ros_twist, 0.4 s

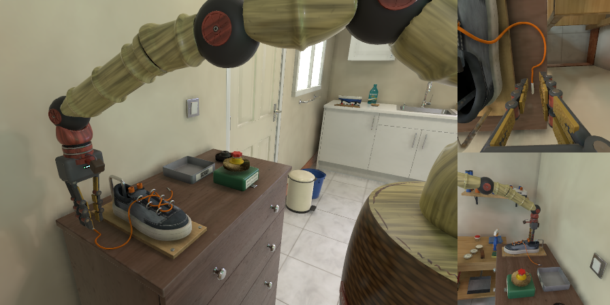R 821 -100 51, -1 1 -100, 36 93 0, 22. Base. Camera 354 389 440, 18 -92 -33, -98 -20 1

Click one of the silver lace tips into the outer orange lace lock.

twist: {linear: {x: 0.015, y: -0.015, z: -0.066}, angular: {x: 0.00, y: 0.00, z: 0.03}}
gripper: {position: 0.018}
cmd_vel: {linear: {x: 0.000, y: 0.000}, angular: {z: 0.000}}
